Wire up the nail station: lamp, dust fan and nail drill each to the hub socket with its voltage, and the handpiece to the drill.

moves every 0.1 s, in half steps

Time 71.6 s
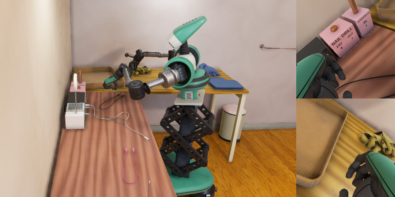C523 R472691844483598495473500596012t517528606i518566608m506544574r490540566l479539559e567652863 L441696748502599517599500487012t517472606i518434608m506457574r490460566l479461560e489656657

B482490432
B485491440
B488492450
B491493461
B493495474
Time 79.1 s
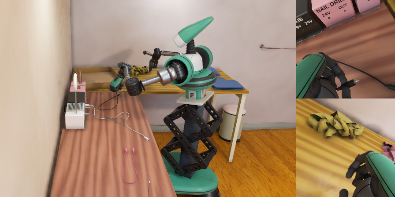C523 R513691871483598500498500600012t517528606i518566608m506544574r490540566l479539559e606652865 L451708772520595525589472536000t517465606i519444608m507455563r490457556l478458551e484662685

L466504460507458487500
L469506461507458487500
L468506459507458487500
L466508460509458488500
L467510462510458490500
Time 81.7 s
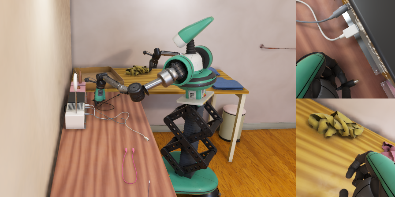C523 R513691870483598500498500600012t517528606i518566608m506544574r490540566l479539559e606652865 L414717743471570566484429569000t517465606i519444608m507455563r490457556l478458551e489667675

L461500493500494500500
L468498495500494500500
L476498496
L483500498500496500500
L489500499
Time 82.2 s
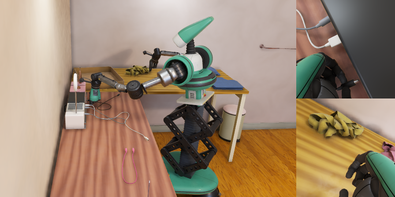C523 R513691870483598500498500600012t517528606i518566608m506544574r490540566l479539559e606652865 L406718741469570564481429568000t517465606i519444608m507455563r490457556l478458551e487666681

L492498499
L492498496
L493500498
L493500498
L494500499
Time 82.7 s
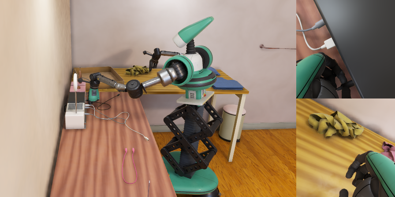C523 R513691870483598500498500600012t517528606i518566608m506544574r490540566l479539559e606652865 L404718741469570564480429568000t517465606i519444608m507455563r490457556l478458551e486665683

hold
hold
Lt502489495i502511494r500500501
L496498498t503480488i504519487m500501501r500501501l500500501
L493498498500498500500t505472479i506526478
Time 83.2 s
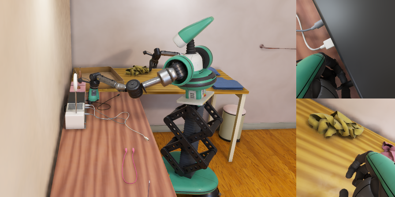C523 R514691870483598500498500600012t517528606i518566608m506544574r490540566l479539559e606652865 L403718741469570564480429568000t517464606i520444608m507455563r490457556l478458551e486665683

L493498498500496500500i506526478
L490498497502494499500t506472479m500499500r500500499l501500500
L488498494502494499500t506473480m500499499
L485498494500494500500i507527477r500499499l500500499
L485498494500494500500
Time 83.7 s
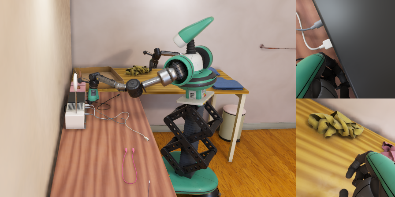C523 R514691871482598500498500600012t517528606i518566608m506544574r490540566l479539559e606652865 L402718741467570563477429567000t515462605i519444608m507455563r490457556l478458551e485665685

L482498494502494499500
L479498493502494499500
L479496493500494500500
L479496493500494500500
hold
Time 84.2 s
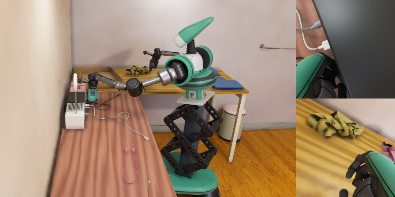C523 R514691871482598500498500600012t517528606i518566608m506544574r490540566l479539559e606652865 L401718740465570562473429565000t511461604i519444608m507455563r490457556l478458551e485664687

hold
hold
L485494497502494496500
L483492498503488490500
L483492498503488490500
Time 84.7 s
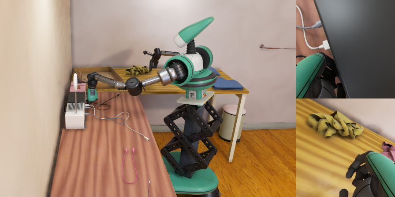C523 R514691870482598500498500600012t517528606i518566608m506544574r490540566l479539559e606652865 L400718740464571560467430563000t509461604i519444608m507455563r490457556l478458551e484663690

L482492496502492493500
L480492498502494496500
L479494496
L483496498500498500500
hold
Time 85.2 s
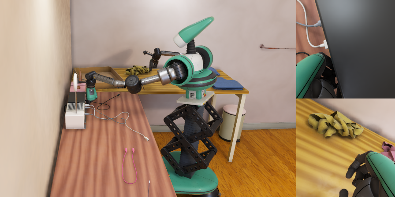C523 R514691871482598500498500600012t517528606i518566608m506544574r490540566l479539559e606652865 L399718740464572559461431561000t509460604i519444607m507455563r490457556l478458551e483662693

hold
hold
L494498499t512479485i506525481
L503498500t511482489i505522485m500500499r499500499l500499499
L506498501t510486492i504518489m500499498r499499498
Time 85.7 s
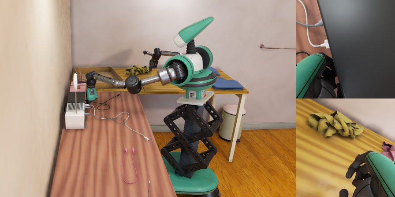C523 R514691871482598500498500600012t517528606i518566608m506544574r490540566l479539559e606652865 L400718740464572559461431561000t510461604i519444608m507455563r490457556l478458551e484662692

L507498502t509490494i503514492
L508498504t508493497i502510495
L508498504500500497500t505495498i501506497
L507500502t500497499i500502499
Lt497499499i499500500
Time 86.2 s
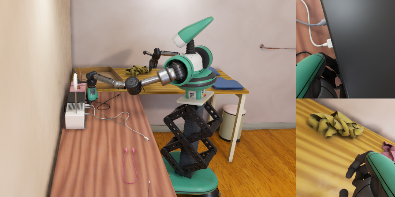C523 R513691870483598500498500600012t517528606i518566608m506544574r490540566l479539559e606652865 L401717741464572559460431561000t513464606i519445608m507454561r489456554l477457550e484663691

Lt498499499i500499500
Lt498500499i500498500
Lt499502499i500498499
Lt500505500i499494499m500501503r500501501l500501501
Lt504507502i498493499m500503507r500501504l501502505
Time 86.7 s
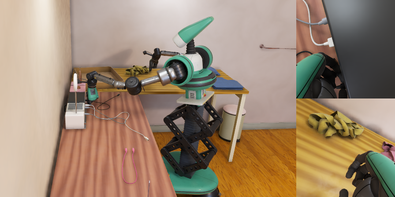C523 R514691871483598500498500600012t517528606i518566608m506544574r490540566l479539559e606652865 L401718741465572559460431561003t511466605i519442608m507454561r489456554l477457550e484663691

Lt506504501i499495500m500501507r500503507l501503506
Lt505501501m500502508r501504506l502503505
L502498499t503499500m500500506r500502506l501501504
L504498499i500501500m500500505r500500504l501500504
L507498499r500499503
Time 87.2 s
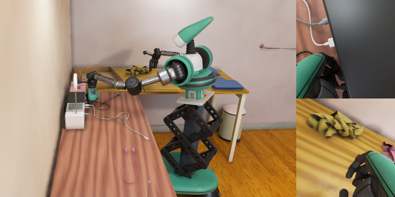C523 R513691871483598500498500600012t517528606i518566608m506544574r490540566l479539559e606652865 L402718741464572559460431561009t517470606i518436608m507457572r490460564l479461558e484663690

L512498503r500500502
L518494501t501500500l500500501e503502475
L526482497r500500501e507500464
L529470492498502501500t501502500i500497500m499500501
L523468497497510500500t500502500
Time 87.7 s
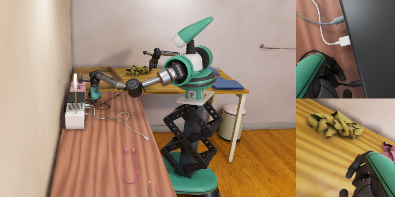C523 R513691871482598500498500600012t517528606i518566608m506544574r490540566l479539559e606652865 L407714741464572559461431561009t518470606i518436608m506456574r490460566l478461560e485664683

L515476503494520499500i500498500m500500501
L514476514490532497500
L519476521488542497500
L524476527486546498500
L528482532487546500500
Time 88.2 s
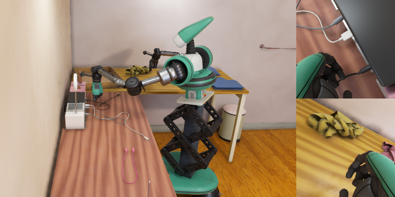C523 R513691871483598500498500600012t517528606i518566608m506544574r490540566l479539559e606652865 L413708744483578560480437576012t518472606i518434608m506456574r490460566l478461560e484661685

L527486535486544501500
L527490535487544503500
L526492536487544503500
L527496535488544504500
L527496537488546507500
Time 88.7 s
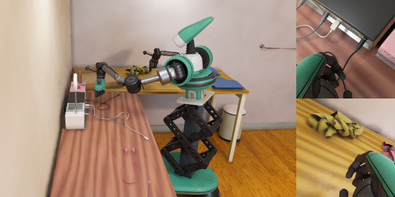C523 R513691871483598500498500600012t517528606i518566608m506544574r490540566l479539559e606652865 L420706753504585553515447584012t518472606i518434608m506456574r490460566l478461560e483660690

L527498537488546507500
L527496537488544507500e496492511
L528498536489544509500e496492508
L527500537490544510500
L528500539492544509500
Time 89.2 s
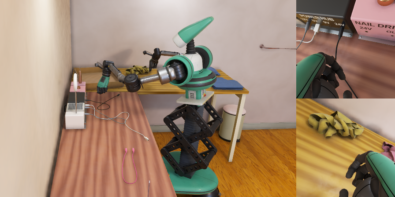C523 R513691871483598500498500600012t517528606i518566608m506544574r490540566l479539559e606652865 L428706763516591539552458575012t518472606i518434608m506456574r490460566l478461560e482659693

L530502538492544509500
L528502536493544511500
L528504536494546512500
L528504536496546514500
L528506536497544515500
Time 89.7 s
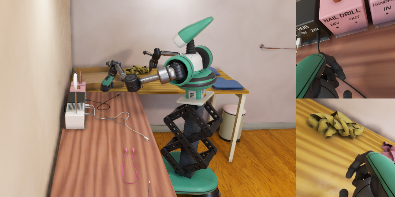C523 R513691871483598500498500600012t517528606i518566608m506544574r490540566l479539559e606652865 L435707771521594526579468552012t518472606i518434608m506456574r490460566l478461560e482659694

L528506536497544512500
L528508536497544512500e499498496
L528508536500544513500
L528510536501544514500
L530510535503544513500
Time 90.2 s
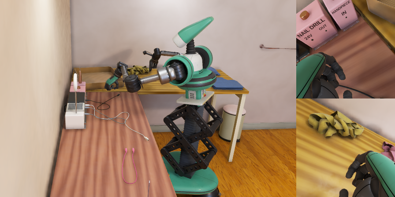C523 R513691871483598500498500600012t517528606i518566608m506544574r490540566l479539559e606652865 L443709781517597516597481513012t518472606i518434608m506456574r490460566l478461560e483660693

L529514533503546513500
L528516532506546513500
L522520528506544513500
L519522524507544512500e504504482
L514522514507540509500e503502478
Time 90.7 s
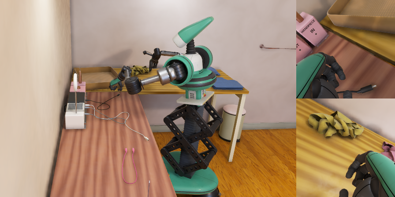C523 R513691871483598500498500600012t517528606i518566608m506544574r490540566l479539559e606652865 L450714789511598514596494472012t518472606i518434608m506456574r490460566l478461560e484662690

L510518510507536509500e504502476
L505514503505526506500
L501508502504516505500
hold
hold
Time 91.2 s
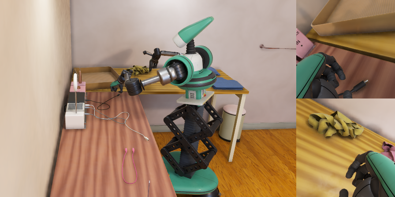C523 R514691870483598500498500600012t517528606i518566608m506544574r490540566l479539559e606652865 L451717790509598516588500453012t518472606i518434608m506456574r490460566l478461560e484663686

L500498500502500499500
hold
hold
L501504502500498500500
L503510508500496500500
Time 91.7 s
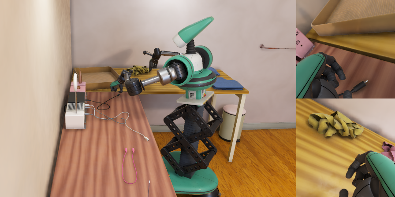C523 R513691870483598500498500600012t517528606i518566608m506544574r490540566l479539559e606652865 L451717791509598517588500453012t518472606i518434608m506456574r490460566l478461560e484663686

L506516511498494501500
L507522512498492501500
L506526511500490500500
L505526506500490500500
L502524503500492500500
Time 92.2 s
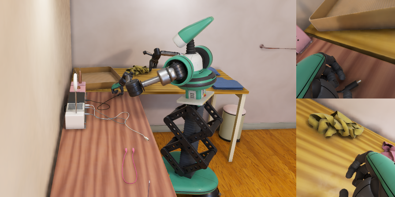C523 R513691871483598500498500600012t517528606i518566608m506544574r490540566l479539559e606652865 L452723793508598517591500459012t518472606i518434608m506456574r490460566l478461560e485666690

L500520500500492500500
L500512500500494500500
L500506500
L500502500500498500500
hold
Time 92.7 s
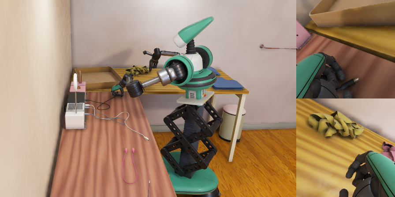C523 R514691870482598500498500600012t517528606i518566608m506544574r490540566l479539559e606652865 L452726793507598517593500463012t517472606i518434608m506456574r490460566l478461560e486668691

Lt500501500
Lt500498500i500503500
L502502499t500495500i500505500
hold
Li500505500
Li501505500
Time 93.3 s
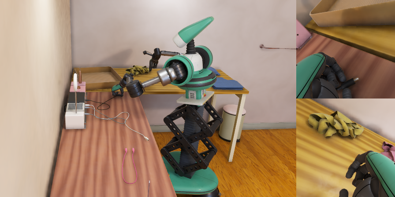C523 R514691870483598500498500600012t517528606i518566608m506544574r490540566l479539559e606652865 L452726793507598517593500464006t518468606i518438608m507456574r490460566l478461560e486668691

Li501505500
Lt500498500i501505500
Lt500497500i499500500
L500502500t500499499i500501499m500500499
Lt500497498i500503498m500500497r500500498l501500498
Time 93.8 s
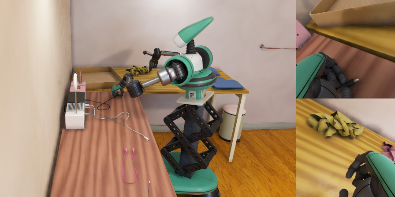C523 R514691870483598500498500600012t517528606i518566608m506544574r490540566l479539559e606652865 L452726793507598517593500464002t518466606i518443608m507456574r490460566l478461560e486668691

Lt501496498i501506497r500500497
Lm500500497l501500497
Lt501495498i501506498m500500497r500500497
Lm500500497r500500497l501500497
Lt500495498m500500497
